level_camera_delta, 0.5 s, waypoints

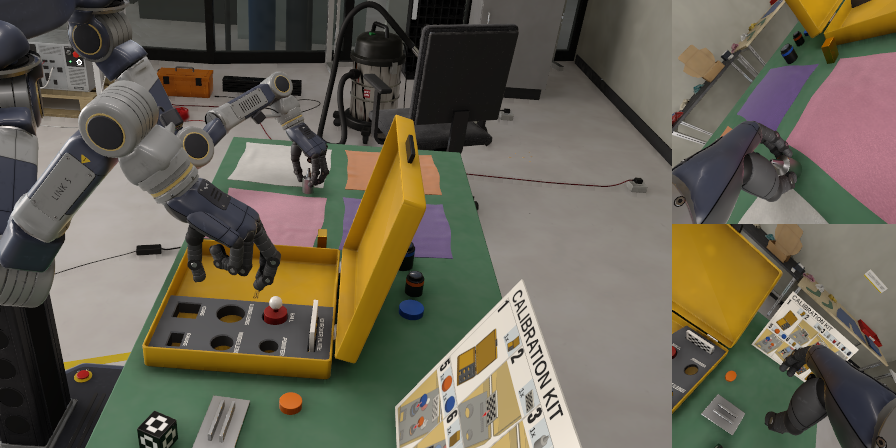R -108 479 687, 0 100 0, 100 0 -5, 62, tips 15 8 125, 23 85 125, 6 85 125, -10 40 66, -22 39 60. L -34 735 1488, 0 100 0, -84 0 54, 22, tips 15 -30 124, 23 -65 126, 6 -69 125, -10 -41 58, -21 -40 52. Base. Camera 771, 3 50 87, 100 -6 0

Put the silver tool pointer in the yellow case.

R500500500500500500501t500500500i500499500m500500500r500500500l500500500 L500430490500499500485t502482495i499510497m500508498r500498498l500499499 B499500500
